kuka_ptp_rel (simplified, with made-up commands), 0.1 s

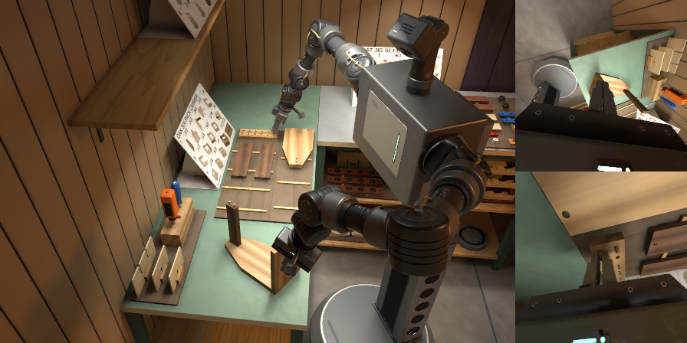R joints 57 95 -127 86 1 -1 -70, 227 -744 52, 34 -15 -93, 40 92 0, 6. L joints 115 41 -120 122 -53 0 30, 500 223 307, 20 -23 -95, 63 -72 31, 0. Torso joints 909. Base. Camera 745 919 1264, -19 -74 -65, -96 27 -3

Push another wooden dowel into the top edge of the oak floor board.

R: PTP_REL {A1 0.45, A2 2.13, A3 3.11, A4 2.85, A5 -3.50, A6 -0.83, A7 -2.00}
R: GRIP(0.0)
L: PTP_REL {A1 -0.03, A2 -0.02, A3 -0.01, A4 -0.10, A5 0.02, A6 0.04, A7 -0.07}
L: GRIP(5.0)
